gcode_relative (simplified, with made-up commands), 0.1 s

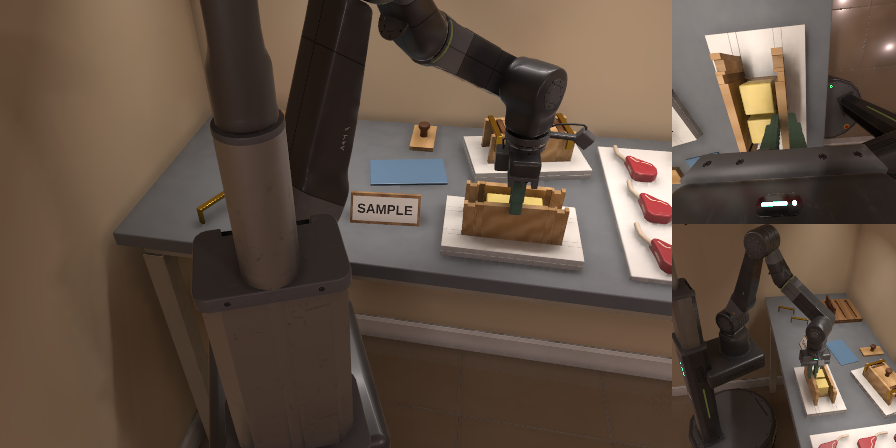R 196 -440 101, -1 -2 -100, -92 40 0, 11. Base. Camera -524 -8 704, 77 -12 -63, -18 -98 -4

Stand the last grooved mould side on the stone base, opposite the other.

G91 G1 X-0.2 Y-0.8 Z-2.0 A0.5 B-0.1 C0.0 S0.3
